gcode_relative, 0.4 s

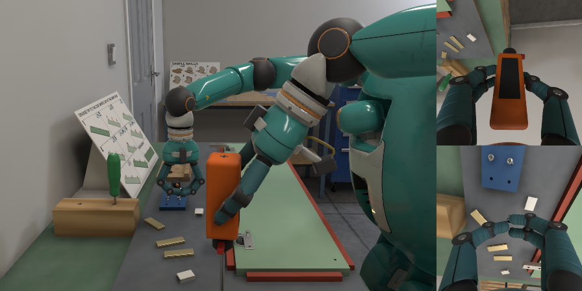R 572 -20 82, 1 0 -100, -98 -22 -1, 0, tips 0 -9 130, 12 8 131, -12 6 130. L 478 404 251, 54 -7 -84, 14 99 0, 35, tips 0 27 145, 12 -26 146, -12 -26 146. Base. Camera 498 859 461, -2 -96 -27, -100 2 1

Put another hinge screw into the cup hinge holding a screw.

T1 G91 G1 X-63.1 Y72.4 Z7.8 A0.1 B0.3 C3.5 S0.3
T2 G91 G1 X0.0 Y0.0 Z0.0 A0.0 B0.0 C0.0 S20.5
